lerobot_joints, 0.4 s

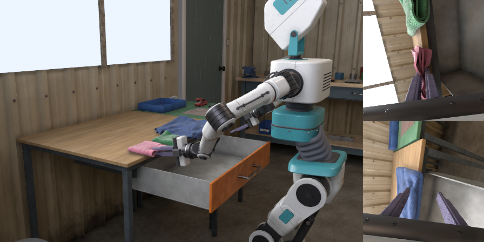R joints 59 68 -99 133 -11 -66 8, 491 -258 832, 87 0 -50, -50 0 -87, 76. L joints 56 61 -105 102 -46 -55 40, 592 330 810, 99 0 -17, -17 0 -99, 10. Torso joints 316. Base. Camera -344 1608 1303, 52 -83 -22, -85 -53 0
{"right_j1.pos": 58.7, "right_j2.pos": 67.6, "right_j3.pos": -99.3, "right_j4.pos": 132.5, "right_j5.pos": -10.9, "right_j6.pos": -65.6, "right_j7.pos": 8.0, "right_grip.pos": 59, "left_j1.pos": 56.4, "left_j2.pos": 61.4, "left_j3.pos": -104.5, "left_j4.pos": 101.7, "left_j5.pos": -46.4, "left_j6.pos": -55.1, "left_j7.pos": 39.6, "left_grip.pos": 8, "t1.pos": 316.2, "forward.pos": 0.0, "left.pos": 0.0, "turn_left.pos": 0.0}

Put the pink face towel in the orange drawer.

{"right_j1.pos": 58.8, "right_j2.pos": 67.6, "right_j3.pos": -99.3, "right_j4.pos": 132.5, "right_j5.pos": -10.9, "right_j6.pos": -65.6, "right_j7.pos": 8.0, "right_grip.pos": 59, "left_j1.pos": 56.7, "left_j2.pos": 62.2, "left_j3.pos": -104.6, "left_j4.pos": 103.0, "left_j5.pos": -45.1, "left_j6.pos": -54.7, "left_j7.pos": 38.7, "left_grip.pos": 5, "t1.pos": 316.2, "forward.pos": -0.2, "left.pos": 0.0, "turn_left.pos": 0.0}
